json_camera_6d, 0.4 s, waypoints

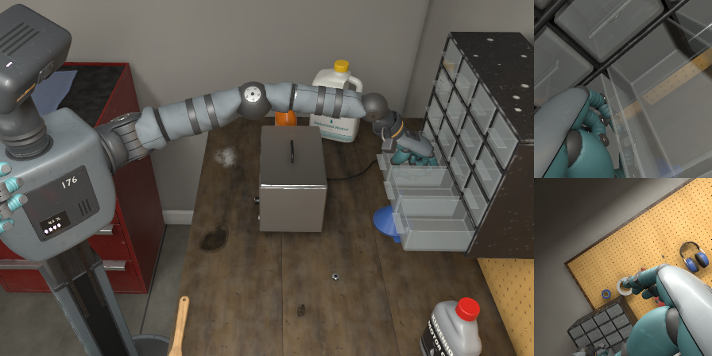R -301 -2 468, 57 -47 67, 77 2 -64, 96, tips 15 -12 123, 21 106 124, 4 106 125, -13 107 122, -28 104 102. L 346 -2 1067, 8 74 67, -100 5 7, 9, tips 18 -30 107, 18 -63 108, 6 -44 65, -10 -42 58, -22 -41 52. Camera 968, 0 -74 -67
{"right": {"position": [-0.301, -0.002, 0.468], "rotation": [-0.287, -0.882, -0.375, 0.770, 0.021, -0.638], "gripper": 0.096, "thumb": [0.015, -0.012, 0.123], "index": [0.021, 0.106, 0.124], "middle": [0.004, 0.106, 0.125], "ring": [-0.013, 0.107, 0.122], "little": [-0.028, 0.104, 0.102]}, "left": {"position": [0.346, -0.002, 1.067], "rotation": [-0.018, 0.672, -0.740, -0.996, 0.049, 0.069], "gripper": 0.009, "thumb": [0.018, -0.030, 0.107], "index": [0.018, -0.063, 0.108], "middle": [0.006, -0.044, 0.065], "ring": [-0.010, -0.042, 0.058], "little": [-0.022, -0.041, 0.052]}}

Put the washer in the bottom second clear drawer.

{"right": {"position": [-0.300, -0.002, 0.468], "rotation": [-0.288, -0.881, -0.375, 0.769, 0.020, -0.638], "gripper": 0.096, "thumb": [0.015, -0.012, 0.123], "index": [0.021, 0.106, 0.124], "middle": [0.004, 0.106, 0.125], "ring": [-0.013, 0.107, 0.122], "little": [-0.028, 0.104, 0.102]}, "left": {"position": [0.345, 0.001, 1.070], "rotation": [-0.018, 0.673, -0.740, -0.996, 0.049, 0.069], "gripper": 0.000, "thumb": [0.018, -0.033, 0.106], "index": [0.019, -0.058, 0.106], "middle": [0.006, -0.044, 0.065], "ring": [-0.010, -0.042, 0.058], "little": [-0.022, -0.041, 0.052]}}
